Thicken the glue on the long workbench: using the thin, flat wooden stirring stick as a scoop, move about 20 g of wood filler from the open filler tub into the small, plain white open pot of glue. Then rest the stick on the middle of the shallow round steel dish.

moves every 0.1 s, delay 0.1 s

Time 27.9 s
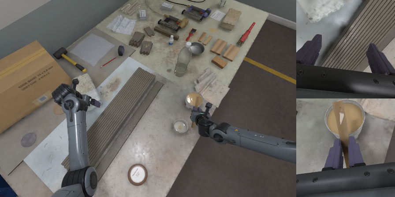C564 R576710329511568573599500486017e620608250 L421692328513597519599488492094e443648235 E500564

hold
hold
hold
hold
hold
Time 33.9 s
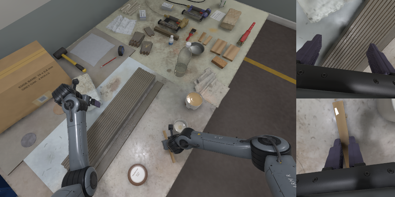C564 R533739284494598521596500527017e597624256 L421692328513597519599488492094e443648235 E500564

R500505500
R501500499
hold
hold
hold
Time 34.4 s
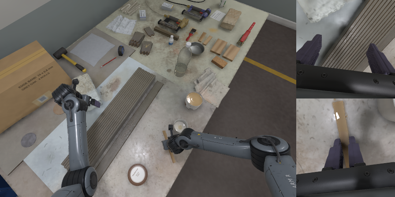C564 R533740284494597522596500527017e597624256 L421692328513597519599488492094e443648235 E500564

hold
hold
R500500499500500500519
hold
R500500500
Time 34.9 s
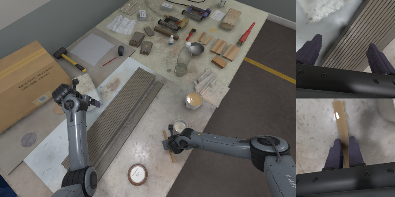C564 R533740284494597522596500527017e597624256 L421692328513597519599488492094e443648235 E500564

hold
hold
hold
R500499500503500501500
R500495500508500502500
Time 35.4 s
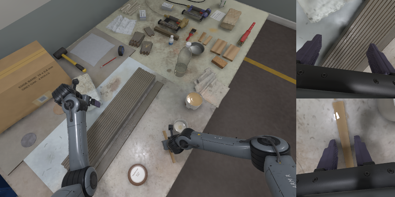C564 R533739284494597522596500527036e597624256 L421692328513597519599488492094e443648235 E500564

R500493499512500503500
R500493499515500504500
R500493499516500505500
R501494499516500505500
R500495500517500505500
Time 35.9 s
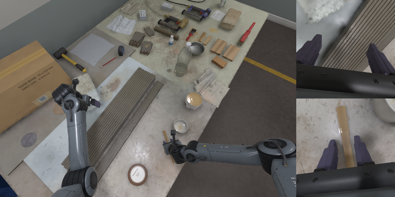C564 R533736284488589543596500527036e603623253 L421692328513597519599488492094e443648235 E500564

R499496500517500505500e495511493
R500497499517500505500e493518486
R501498498517500505500e490521483
R500498499514500504500
hold
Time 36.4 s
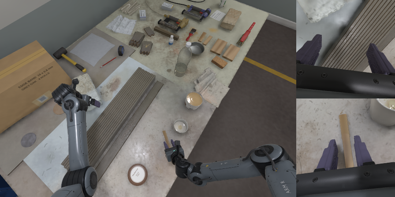C564 R533734283481571568596500527036e600630248 L421691328513597519599488492094e443648235 E500564

R500499502502500501500
hold
hold
hold
Re501502496
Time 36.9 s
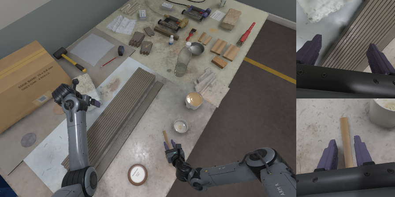C564 R533734283480566572596500527036e598632247 L421692328513597519599488492094e443648235 E500564

R500501500501501500500
R500503498e501505492
R499504499e502506491
R501504499e502505492
R500504500e501504493
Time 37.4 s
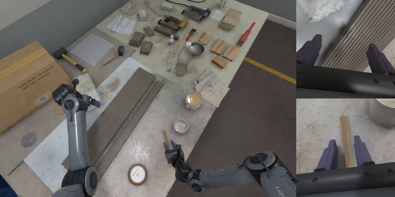C564 R533735283480565573596500526036e599634243 L421692328513597519599488492094e443648235 E500564

R499505499e500504493
R500505500e500504493
R500505500e500504493
R500505500
R500505500
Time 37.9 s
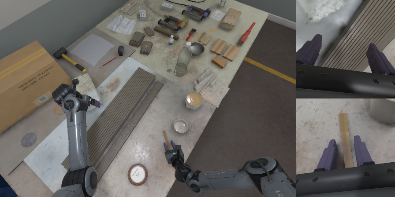C564 R533738283480565573597500526035e599636240 L421692328513597519599488492094e443648235 E500564

R500500500
hold
hold
hold
hold
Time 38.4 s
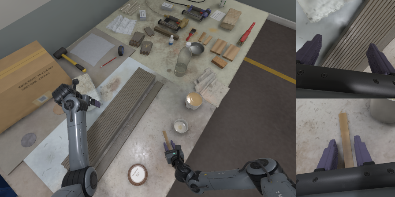C564 R533738283480565573596500526036e599636239 L421692328513597519599488492094e443648235 E500564

hold
R500500500500500500464
hold
R500501500
hold
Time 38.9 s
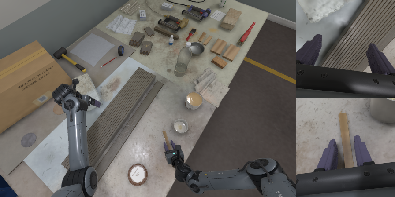C564 R533738283480565573596500526036e599636239 L421692328513597519599488492094e443648235 E500564

hold
hold
hold
hold
hold
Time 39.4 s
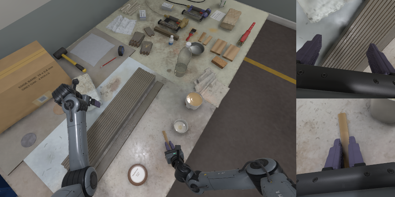C564 R533738283480565573596500526017e599636239 L421692328513597519599488492094e443648235 E500564

hold
hold
hold
hold
hold
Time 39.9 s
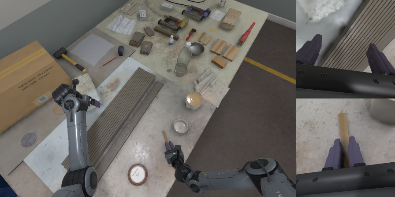C564 R533738283480565573596500526017e599636239 L421692328513597519599488492094e443648235 E500564

hold
hold
hold
hold
hold
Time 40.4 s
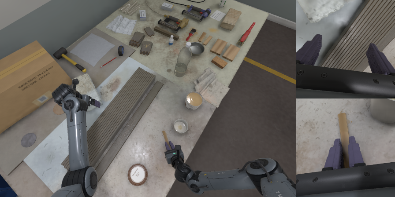C564 R533738283480565573596500526017e599636239 L421692328513597519599488492094e443648235 E500564

hold
hold
hold
hold
R501494500
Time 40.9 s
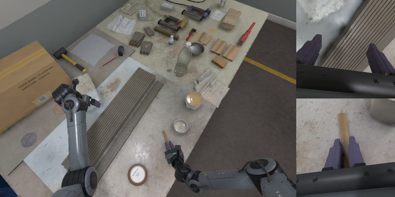C564 R533738283480565573596500526017e599636239 L421692328513597519599488492094e443648235 E500564

R501486501
R502474502e518490499
R502464503e523487497
R502457503e523482502
R502455504
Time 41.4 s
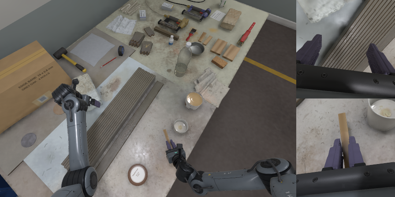C564 R533729283480566573596500526017e606632239 L421692328513597519599488492094e443648235 E500564

R506459507500502501500
R512465511499504501500
R520475518498505500500
R528484525498507500500
R533489529497509500500
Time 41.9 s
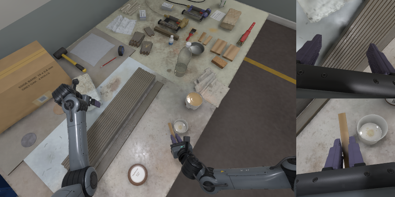C564 R539706288484567573598501521017e618621241 L421692328513597519599488492094e444648235 E500564

R535492531496510499500
R536493532496511499500
R537493532496511500500
R537493532496510500500
R536494533496510500500
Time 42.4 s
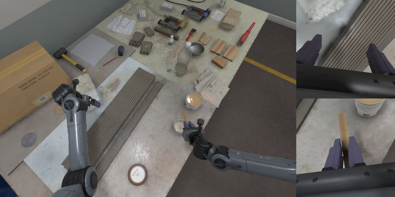C564 R559702305498571570600501502017e627610238 L421692328513597519599488492094e444648235 E500564

R532496532495509500500
R527498530493507500500e498493509
R519502528491505500500
R511504525490503501500
R505506517492501501500
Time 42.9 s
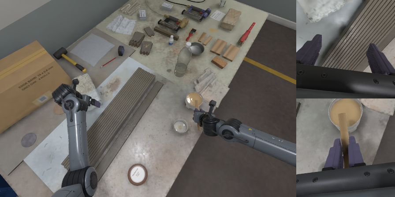C564 R575700323508579561599500487017e628606241 L421692328513597519599488492094e444648235 E500564

R502504510494500500500
R501503503
R500501501
hold
hold
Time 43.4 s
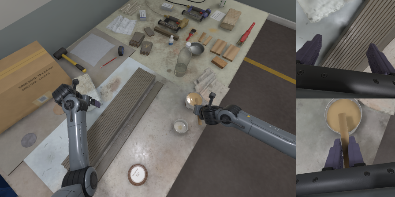C564 R577702328508584554599500486017e624607246 L421692328513597519599488492094e444648235 E500564

R500501500497500501500
R500502499494500501500
R500503499490500501500
R500505499486500502500
R500507500483500502500
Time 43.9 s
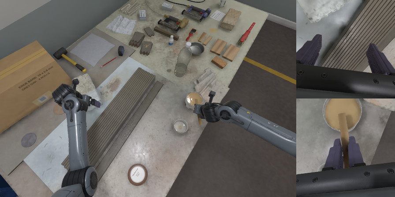C564 R577703328507588546599500486017e623607248 L421692328513597519599488492094e444648235 E500564

R500508501483500502500
R500509504486500502500
R501511507490500501500
R502511512495500500500
R502513516498500500500
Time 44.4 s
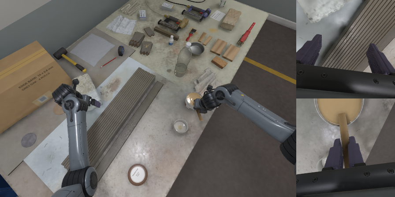C564 R577708330503598521599500486017e611608258 L421692328513597519599488492094e444648235 E500564

R502514517
R502513517
R503512517
R503512516
R502509512502500500500
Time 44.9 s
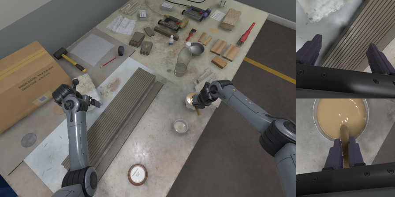C564 R579715339503598518599500486017e600611265 L421692328513597519599488492094e444648235 E500564

R501505507505500499500
R501501501509500498500
R500496497512500498500
R500494495514500498500
R499494495516500499500
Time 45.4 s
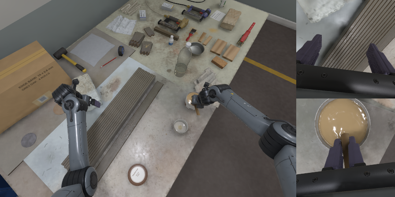C564 R579717342505595530599499486017e603613262 L421692328513597519599488492094e444648235 E500564

R498495495516500499500
R499494495516500498500
R499493496516500498500
R500493496516500498500
R499493496515500498500
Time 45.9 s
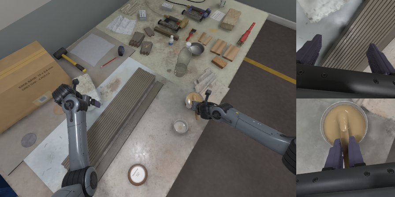C564 R578713339508581557599500485017e616613250 L421692328513597519599488492094e444648235 E500564

R499493497514500498500
R499495498511500499500
R500496499507500499500
R501498500504500499500
hold
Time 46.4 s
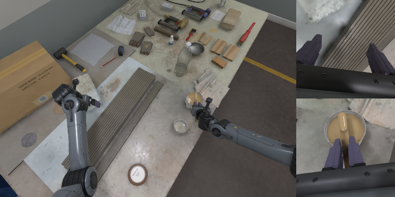C564 R578710337511567574599500485017e619614246 L421692328513597519599488492094e444648235 E500564

hold
hold
hold
hold
hold
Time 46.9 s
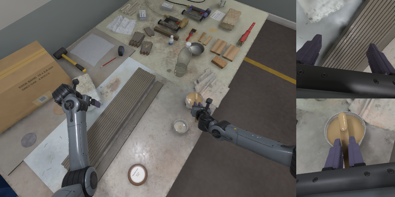C564 R578710337511565575599500485017e619615246 L421692328513597519599488492094e444648235 E500564

hold
hold
hold
R496500493500500501500
R491500484500499501500
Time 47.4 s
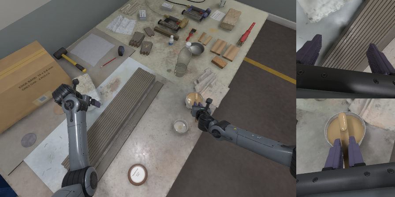C564 R578710337511565575599500485017e619615246 L421692328513597519599488492094e444648235 E500564

R485502471500498502500
R480503462500498503500
R477503456500497503500
R475503454500497503500e503503493
R475503454501497503500
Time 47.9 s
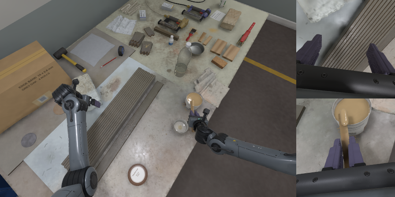C564 R569711320506566575599504489017e622615241 L421692328513597519599488492094e444648235 E500564

R474502455501498503500
R475503456500499504500
R476504460500501507500
R479506470500508514500
R481507482500516521500
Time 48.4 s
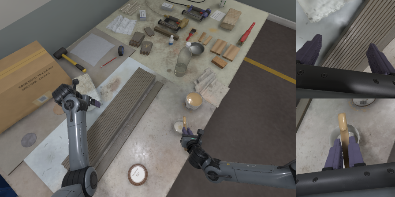C564 R555713296498566575599513491017e620621237 L421692328513597519599488492094e444648235 E500564

R484507493499523528500e490517490
R487506500499528532500e491515490
R490504504499529533500
R491502506498529534500
R494499507498529534500
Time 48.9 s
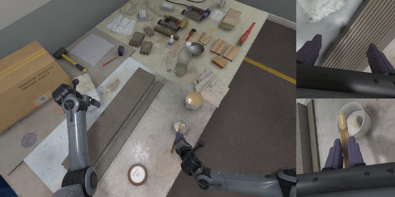C564 R547716292497565576566559452017e615630231 L421692328513597519599488492094e443648235 E500564

R497495509499529534500
R499492510499529535500
R501491510499529535500e502503489
R504491510499528533500
R506492509499526530500
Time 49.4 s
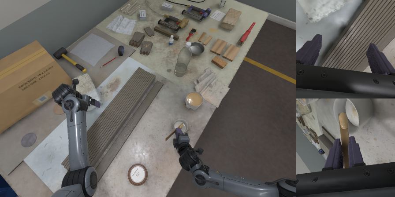C564 R545713297496565576484575436017e615634223 L421692328513597519599488492094e444648235 E500564

R506494506499520524500
R504496503500513516500
R502498502500506508500
R500500501500502502500
hold
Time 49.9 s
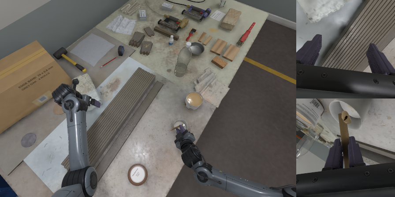C564 R548710300497564577439559448017e616634218 L421692328513597519599488492094e443648235 E500564

hold
hold
hold
hold
hold
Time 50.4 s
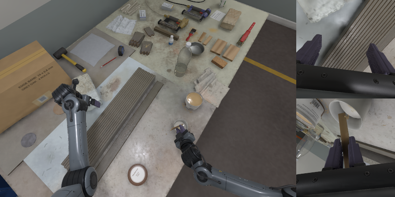C564 R548710300497564577438559448017e616634218 L421692328513597519599488492094e443648235 E500564

hold
hold
hold
hold
hold
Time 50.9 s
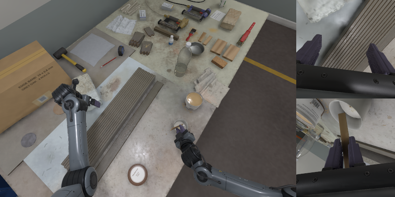C564 R548710300497564577438559448017e616634218 L421692328513597519599488492094e443648235 E500564

hold
hold
hold
hold
hold
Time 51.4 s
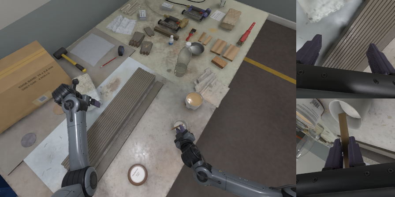C564 R548710300497564577438559448017e616634218 L421692328513597519599488492094e443648235 E500564

hold
hold
hold
hold
hold
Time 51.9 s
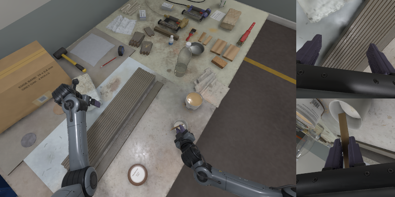C564 R548710300497564577438559448017e616634218 L421692328513597519599488492094e443648235 E500564

hold
hold
hold
hold
hold
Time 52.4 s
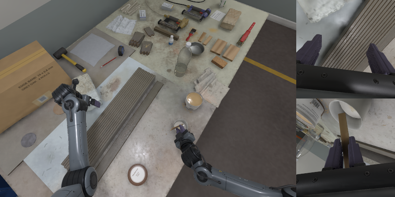C564 R548710300497564577438559448017e616634218 L421692328513597519599488492094e443648235 E500564

hold
hold
hold
hold
hold
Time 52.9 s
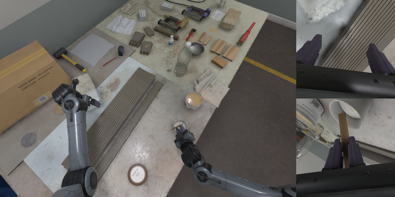C564 R548710300497564577438559448017e616634218 L421692328513597519599488492094e443648235 E500564

hold
hold
hold
hold
hold
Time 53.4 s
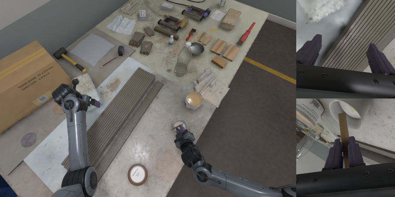C564 R548710300497564577438559448017e616634218 L421692328513597519599488492094e443648235 E500564

hold
hold
hold
hold
hold
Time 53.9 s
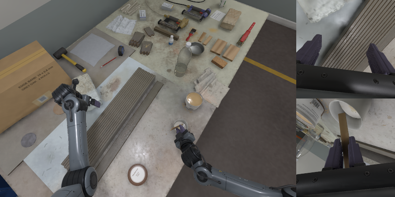C564 R548710300497564577438559448017e616634218 L421692328513597519599488492094e443648235 E500564

hold
hold
hold
hold
hold
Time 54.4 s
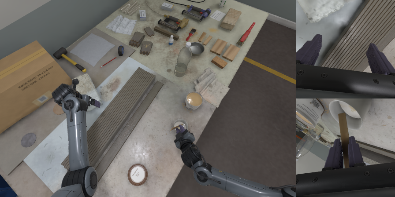C564 R548710300497564577438559448017e616634218 L421692328513597519599488492094e443648235 E500564

hold
hold
hold
hold
hold
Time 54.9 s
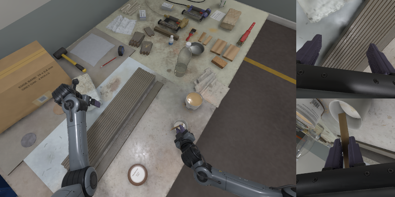C564 R548710300497564577438559448017e616634218 L421692328513597519599488492094e443648235 E500564

hold
hold
hold
hold
hold
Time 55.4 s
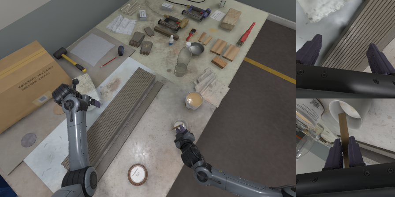C564 R548710300497564577438559448017e616634218 L421692328513597519599488492094e443648235 E500564

hold
hold
hold
hold
hold
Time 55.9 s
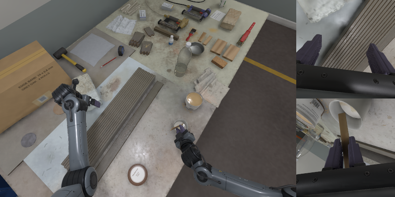C564 R548710300497564577438559448017e616634218 L421692328513597519599488492094e443648235 E500564

hold
R499499498500495495500
R497498496500490488500
R495497494501483479500
R494496492501476472500e501494514
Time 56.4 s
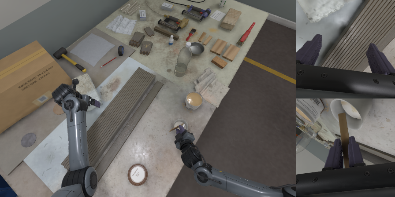C564 R547710299497564577448564444017e616634219 L421692328513597519599488492094e443648235 E500564

R497496491501473468500e504491516
R502496492500471466500
R510495498498470467500
R517493507495469469500
R525491516492471472500
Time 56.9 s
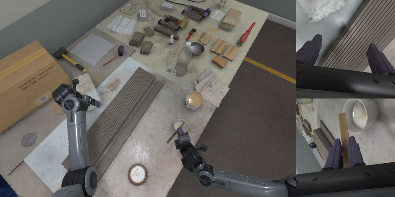C564 R546708295496566575516575435017e619628227 L421692328513597519599488492094e443648235 E500564

R529490522489473475500
R531489524488474477500
R532487525488474477500
R532487526488475477500
R531488531489476477500
